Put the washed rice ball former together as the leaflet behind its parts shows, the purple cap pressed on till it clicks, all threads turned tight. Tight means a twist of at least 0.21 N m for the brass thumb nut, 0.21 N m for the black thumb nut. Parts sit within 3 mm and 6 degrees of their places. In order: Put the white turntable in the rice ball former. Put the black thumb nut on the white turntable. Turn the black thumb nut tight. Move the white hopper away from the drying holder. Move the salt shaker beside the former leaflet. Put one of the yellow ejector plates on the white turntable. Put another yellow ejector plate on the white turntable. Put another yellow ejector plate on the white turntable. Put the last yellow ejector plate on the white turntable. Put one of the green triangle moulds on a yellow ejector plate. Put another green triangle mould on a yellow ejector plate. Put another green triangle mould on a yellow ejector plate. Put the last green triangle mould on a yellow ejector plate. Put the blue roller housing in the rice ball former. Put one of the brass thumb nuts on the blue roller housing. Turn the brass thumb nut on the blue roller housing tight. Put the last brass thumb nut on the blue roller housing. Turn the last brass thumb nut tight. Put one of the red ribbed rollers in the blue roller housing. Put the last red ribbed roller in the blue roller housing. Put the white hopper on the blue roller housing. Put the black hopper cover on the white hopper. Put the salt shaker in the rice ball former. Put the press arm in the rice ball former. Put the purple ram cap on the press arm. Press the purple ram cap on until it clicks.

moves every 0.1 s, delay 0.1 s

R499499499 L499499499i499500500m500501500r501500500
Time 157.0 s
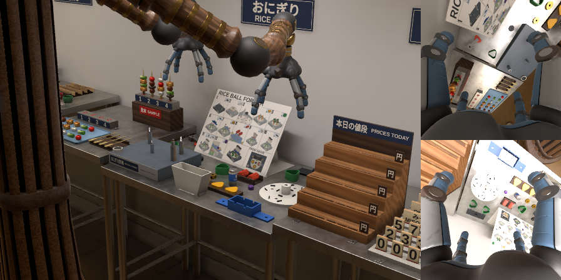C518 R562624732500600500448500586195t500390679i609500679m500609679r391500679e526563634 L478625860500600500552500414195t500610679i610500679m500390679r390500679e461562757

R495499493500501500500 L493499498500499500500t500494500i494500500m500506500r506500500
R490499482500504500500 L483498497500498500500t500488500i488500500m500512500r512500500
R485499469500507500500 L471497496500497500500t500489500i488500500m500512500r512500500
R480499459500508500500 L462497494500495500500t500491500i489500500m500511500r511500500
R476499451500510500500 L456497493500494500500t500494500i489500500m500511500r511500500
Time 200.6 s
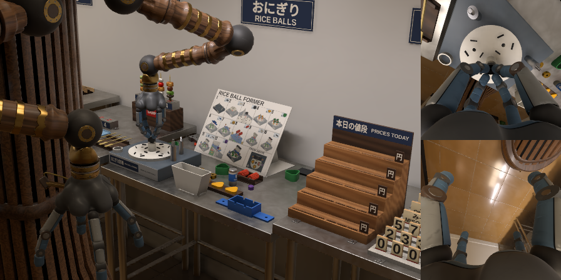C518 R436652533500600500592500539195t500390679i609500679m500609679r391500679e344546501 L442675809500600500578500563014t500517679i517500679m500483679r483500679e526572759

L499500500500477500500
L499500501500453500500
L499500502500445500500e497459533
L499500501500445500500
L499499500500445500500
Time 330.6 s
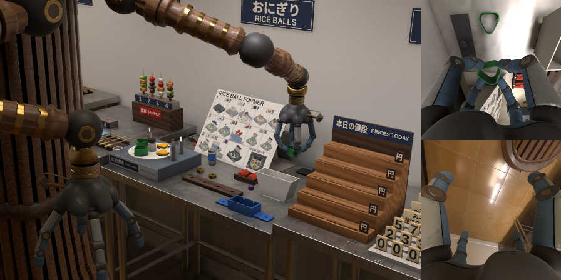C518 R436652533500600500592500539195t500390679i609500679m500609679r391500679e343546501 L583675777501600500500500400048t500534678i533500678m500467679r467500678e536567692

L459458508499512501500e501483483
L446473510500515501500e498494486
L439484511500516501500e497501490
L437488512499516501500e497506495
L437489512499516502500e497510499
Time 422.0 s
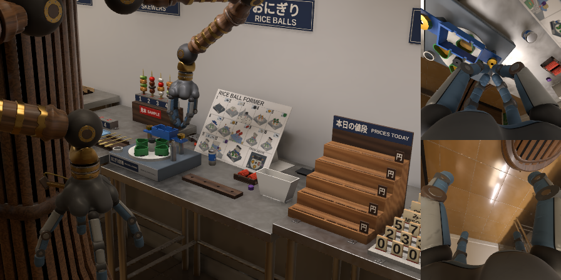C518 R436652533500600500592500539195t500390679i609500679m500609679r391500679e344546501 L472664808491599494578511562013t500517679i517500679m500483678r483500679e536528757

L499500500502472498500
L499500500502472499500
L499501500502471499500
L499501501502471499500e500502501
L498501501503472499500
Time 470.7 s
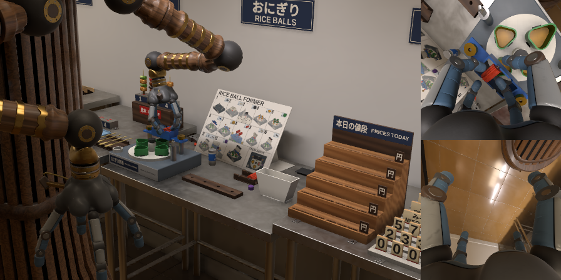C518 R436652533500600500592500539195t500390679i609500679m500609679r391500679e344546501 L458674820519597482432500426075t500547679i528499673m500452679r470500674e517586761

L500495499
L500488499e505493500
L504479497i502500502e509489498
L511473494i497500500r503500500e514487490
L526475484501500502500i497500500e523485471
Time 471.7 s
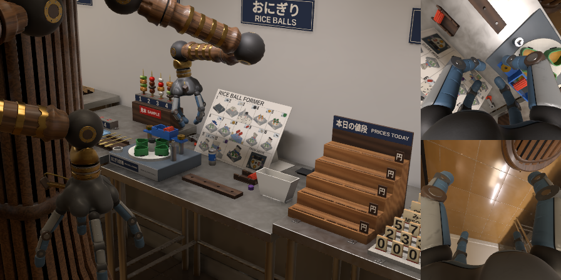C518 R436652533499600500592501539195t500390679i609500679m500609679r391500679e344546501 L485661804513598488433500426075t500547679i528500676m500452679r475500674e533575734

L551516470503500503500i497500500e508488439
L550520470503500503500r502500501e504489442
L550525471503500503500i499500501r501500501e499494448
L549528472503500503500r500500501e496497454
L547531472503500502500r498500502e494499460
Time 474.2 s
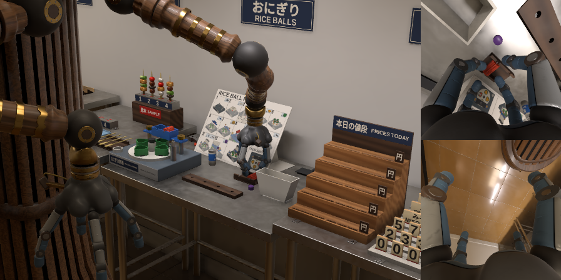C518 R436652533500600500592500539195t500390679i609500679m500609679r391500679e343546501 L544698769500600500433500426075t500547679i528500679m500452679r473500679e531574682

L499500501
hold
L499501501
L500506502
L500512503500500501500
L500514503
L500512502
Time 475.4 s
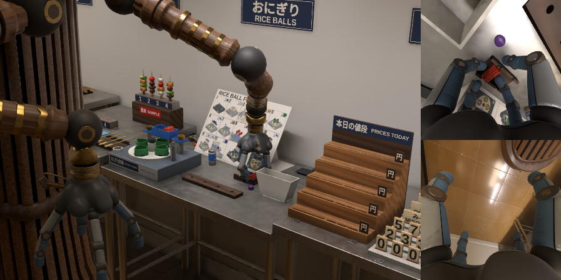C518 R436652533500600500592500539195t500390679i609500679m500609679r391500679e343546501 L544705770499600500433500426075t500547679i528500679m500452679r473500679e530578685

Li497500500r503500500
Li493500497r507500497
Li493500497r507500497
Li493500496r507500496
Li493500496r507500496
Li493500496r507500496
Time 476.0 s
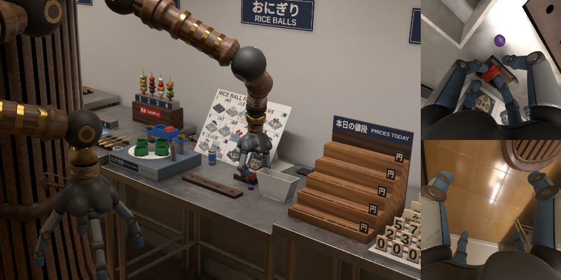C518 R436652533500600500592500539195t500390679i609500679m500609679r391500679e343546501 L544705770499600500433500426075t500547679i522500677m500452679r479500676e530578685

hold
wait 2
L500497501
L500493501
L499490501
L498487501
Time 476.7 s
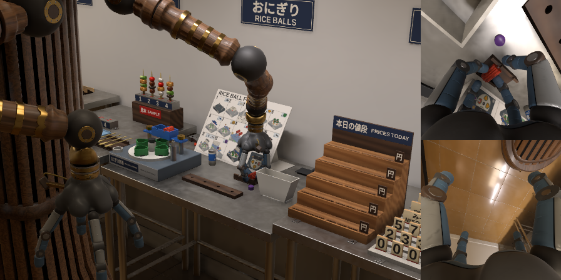C518 R436652533500600500592500539195t500390679i609500679m500609679r391500679e343546501 L544704770499600500433500426075t500547679i521500676m500452679r480500676e530577684

L490483506
L481480512e504492503
L470475519e506491507
L462471524e506493510
L458469526e506495514
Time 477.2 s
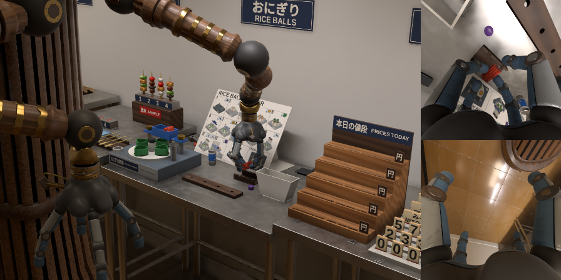C518 R436652533500600500592500539195t500390679i609500679m500609679r391500679e343546501 L536693775500600500433500426075t500547679i521500676m500452679r480500676e532573684

L456467527e506496518
L455468528e505499521
L454470528e505500526
L453472529
L452475530499499500500
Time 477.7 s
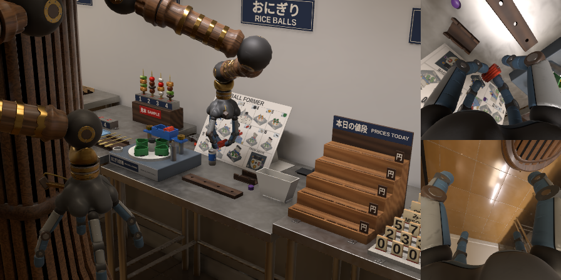C518 R436652533500600500592500539195t500390679i609500679m500609679r391500679e343546501 L512675790500600500433500426075t500547679i521500676m500452679r480500676e535571695

L451478531e501507540
L450481531e499508543
L449484531e495511545
L448487531e492512548
L447492532e488513550
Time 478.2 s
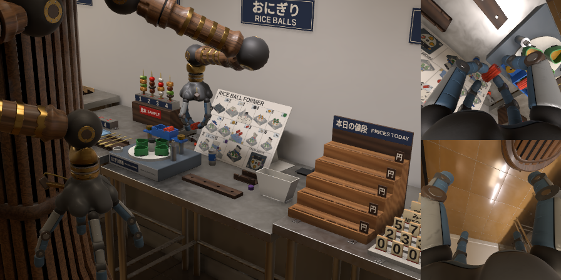C518 R436652533500600500592500539195t500390679i609500679m500609679r391500679e343546501 L485663806500600499434500425075t500547679i521500676m500452679r480500676e535576718

L448496531e484514550
L452499529e482514546
L456504526e481513541
L465510521
L475514515
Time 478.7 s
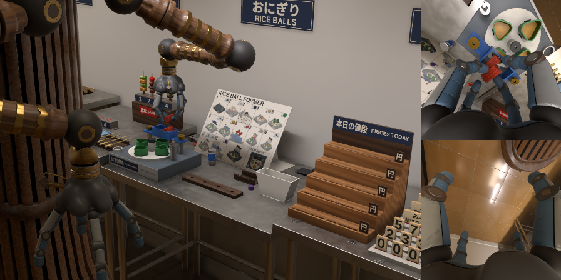C518 R436652533500600500592500539195t500390679i609500679m500609679r391500679e344546501 L457662822500600499434499425075t500547679i521500676m500452679r480500676e525583746

L485516508
L494515503
L499510501
L499505500
hold
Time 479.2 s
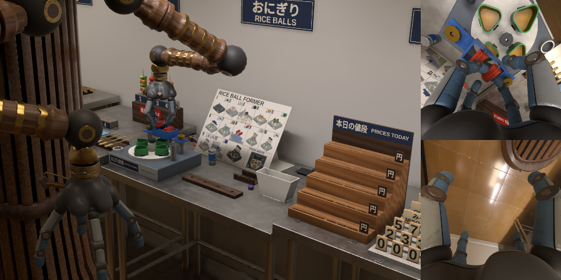C518 R436652533500600500592500539195t500390679i609500679m500609679r391500679e344546501 L450669827500600499434499425075t500547679i521500676m500452679r480500676e520589751

hold
hold
L500500500499499501500
L500502500498498503500
L500503501497498503500
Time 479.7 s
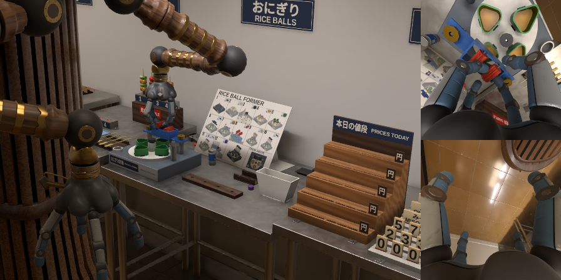C518 R436652533500600500592500539195t500390679i609500679m500609679r391500679e344546501 L450670827499600498435498424075t500547679i521500676m500452679r480500676e520589751

L500504501e501498502
L499504500
L499503500
hold
hold
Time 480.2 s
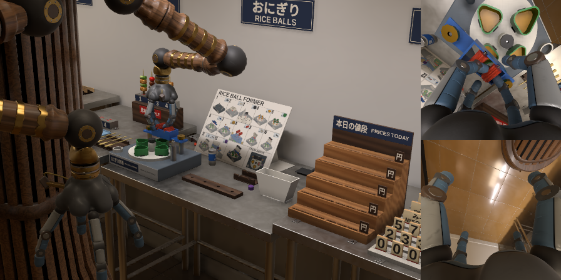C518 R436652533500600500592500539195t500390679i609500679m500609679r391500679e344546501 L450672827497600496436495424075t500547679i520500676m500452679r480500676e520589752

hold
Li503500500r497500500
hold
Li503500500r497500500
Li503500500r497500500
Lr497500500
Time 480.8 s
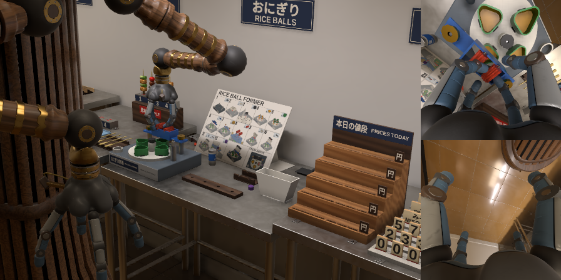C518 R436652533500600500592500539195t500390679i609500679m500609679r391500679e344546501 L450672827497600496436495424075t500547679i522500675m500452679r479500675e520589752

Li503500500
Li503500500r497500500
Li503500500r497500500
Li503500500r497500500
Li504500500r496500500
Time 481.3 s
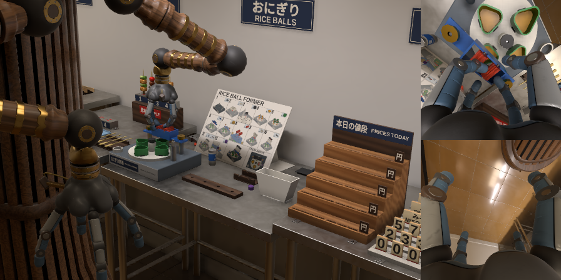C518 R436652533500600500592500539195t500390679i609500679m500609679r391500679e344546501 L450672827497600496436495424075t500547679i523500674m500452679r477500674e520589752

Li505500501r495500501
Li506500502r494500502
hold
L500495500i501500501r499500501
L501489499i499500500r501500500
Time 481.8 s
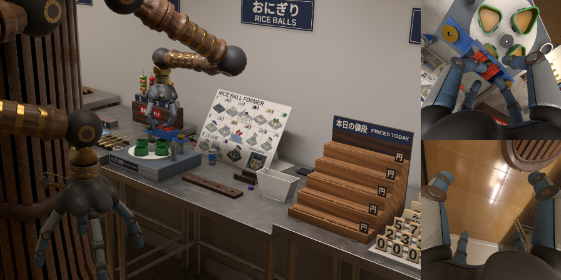C518 R436652533500600500592500539195t500390679i609500679m500609679r391500679e344546501 L450672827497600496436495424075t500547679i526500673m500452679r473500674e520589752

L506483494500499500500t500503500i505500501m500497500r496500501
L514480487500497500500t500509500i520500503m500491500r480500503
L527482477500495500500t500514500i528500504m500486500r472500504e522481472
L538486468500493499500t500517500i530500504m500483500r471500503e526477460
L543489463500491500500i522500502m500486500r478500502e525476451
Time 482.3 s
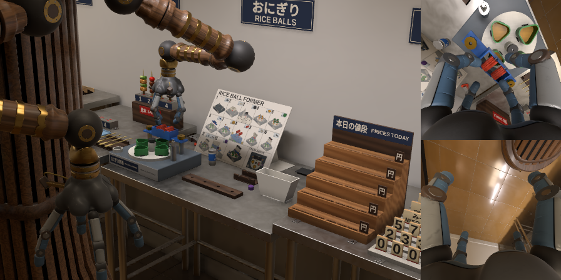C518 R436652533500600500592500539195t500390679i609500679m500609679r391500679e344546501 L460663819497600497440496420095t500558679i546500677m500442679r453500678e526583744

L545492461500491500500t500506500i514500501m500493500e522476447
L546495461500491499500t500499500m500499500e519475446
L546496462500491499500t500499500m500502500r497500500e515473446
L546498462499491500500t500499500e511473446
L546500461499491500500e506474446
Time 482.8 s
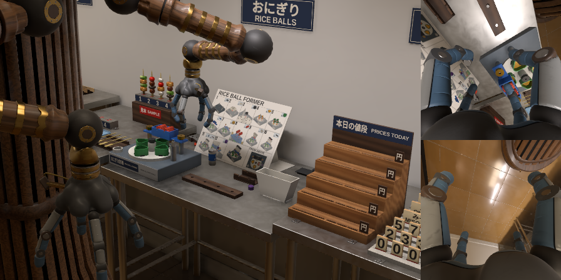C518 R436652533499600500592500539195t500390679i609500679m500609679r391500679e344546501 L486659797498600498456498410111t500565679i564500679m500434679r436500679e538569714

L546502462500492499500e503474447
L546505462500492499500e500474450
L546508462500491500500e496478453
L546509463500491500500e494478456
L545511462500491499500e492481461
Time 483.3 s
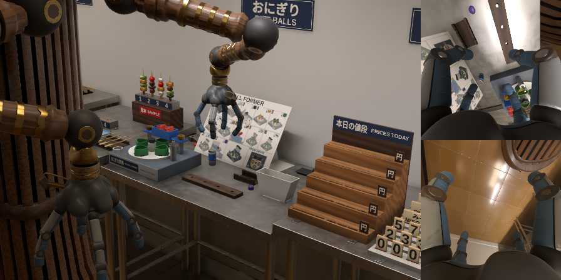C518 R436652533500600500592500539195t500390679i609500679m500609679r391500679e344546501 L512662775499600499472498404111t500565679i564500679m500435679r435500679e538556685

L546513463500491499500e492482466
L545516464500492499500e491487470
L545518464500492499500e491490474
L544519464500491500500e491493477
L543519464500491500500e492494481
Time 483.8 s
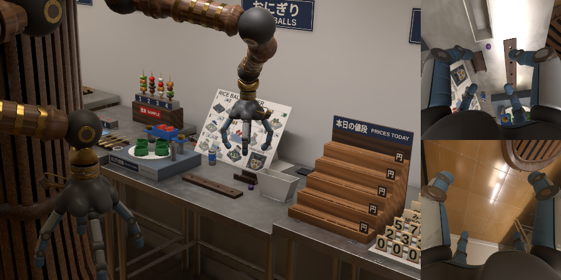C518 R436652533500600500592500539195t500390679i609500679m500609679r391500679e344546501 L538670754499600499489499401111t500565679i564500679m500435679r435500679e534547667

L541517467501492499500e493496485
L536516470501493499500e494501489
L530515476500494499500e495504492
L524513481500495499500e497504496
L517510486500497499500
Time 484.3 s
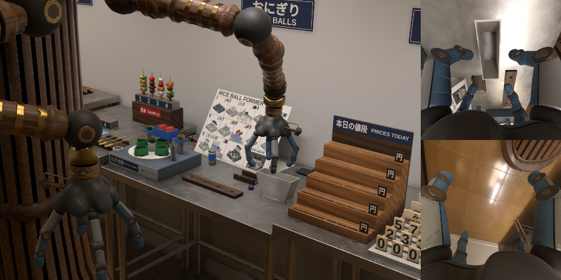C518 R436652533500600500592500539195t500390679i609500679m500609679r391500679e343546501 L558680737499600500503500400111t500565679i564500679m500435679r435500679e530546659

L511508491500498499500
L505506496
L501504500
hold
hold
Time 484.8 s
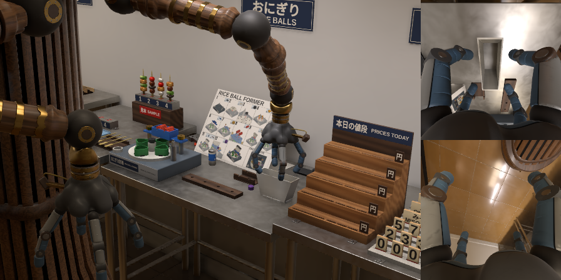C518 R436652533500600500592500539195t500390679i609500679m500609679r391500679e343546501 L563684733500600501506501400111t500565679i564500679m500435679r435500679e529548659

hold
L499508502t500495500i495500500m500505500r505500500
L499515502499500500500
L499516502t500495500i495500500m500505500r505500500
L500513502t500495500i495500500m500505500r505500500e496516500
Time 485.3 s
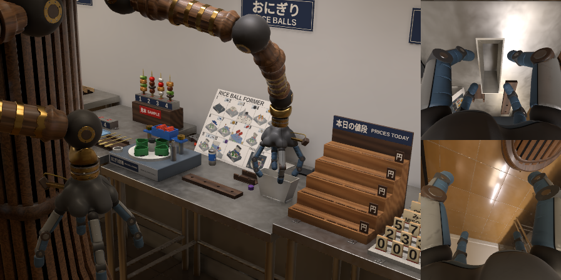C518 R436652533500600500592500539195t500390679i609500679m500609679r391500679e343546501 L563688733499600500506500400103t500561679i561500679m500438679r439500679e529551660

L500510501500500499500t500495500i495500500m500505500r505500500e493518496
L499506501t500495500i495500500m500505500r505500500e494514496
Lt500495500i495500500m500505500r505500500e496507497
Lt500495500i495500500m500505500r505500500
Lt500495500i495500500m500505500r505500500
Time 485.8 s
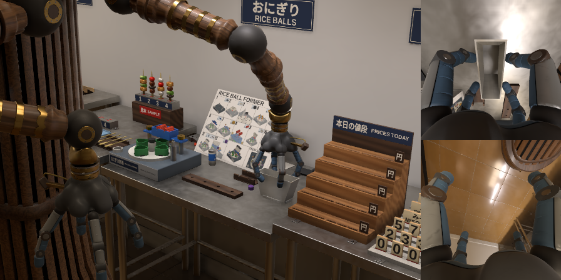C518 R436652533500600500592500539195t500390679i609500679m500609679r391500679e343546501 L563692733500600500506500400089t500554679i554500679m500445679r445500679e527558659

Lt500495500i495500500m500505500r505500500
Lt500495500i495500500m500505500r505500500
Lt500500499i501500500m500505500r506500500
Lt500497499i497501499m499503499r504500499
Lt500493498i491501497m499509497r509500497
L500499501t500489497i484501495m499514495r513499495
L500494501t500489497i483501495m499515495r514499495
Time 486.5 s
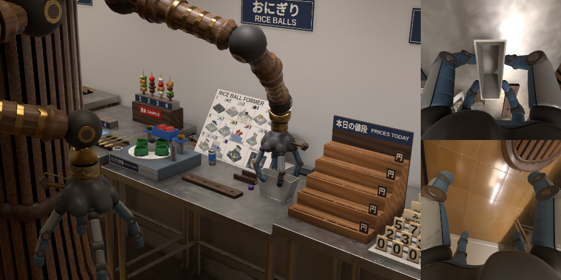C518 R436652533500600500592500539195t500390679i609500679m500609679r391500679e343546501 L563692733500600500506500400077t500548679i550499678m501451679r452501679e527558659

L498488502r513498496
L490483508i485503496m498512496
L481480516m498512497r513497496
L471476525i486504496e505489504
L463473531e507488507
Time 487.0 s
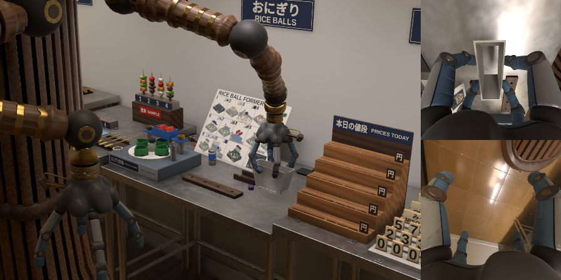C518 R436652533500600500592500539195t500390679i609500679m500609679r391500679e343546501 L557683738501600500506500400074t500547678i548498678m502453678r453501678e527554658

L459471535e508490510
L458471536i485505495m497512496r512496496e509493514
L458470536e509495516
L457471536e510497519
L457473536e511499524
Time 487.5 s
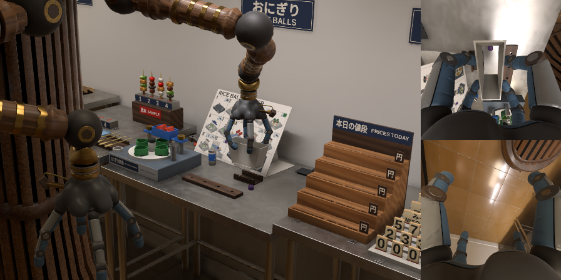C518 R436652533500600500592500539195t500390679i609500679m500609679r391500679e343546501 L534667757501600500506500400074t500547678i548498678m502453678r453501678e532549664

L456474537i486506496r512495496e512500529
L455475538e512502533
L455478538e511506537
L455480539e510509542
L454482539e509510546
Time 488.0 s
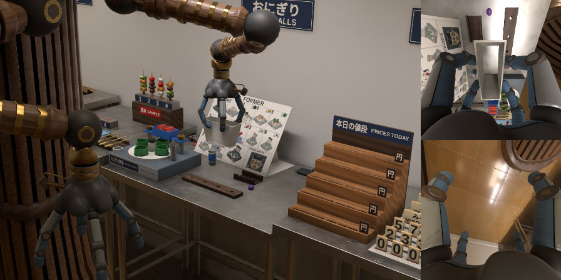C518 R436652533500600500592500539195t500390679i609500679m500609679r391500679e343546501 L510653777501600500506500400074t500547678i548499678m502453678r453501678e538550681

L452485539i485507496m495512497r512494497e507512551
L452486540e504512556
L452488540e500513558
L452491540e496514560
L452494540e492514561
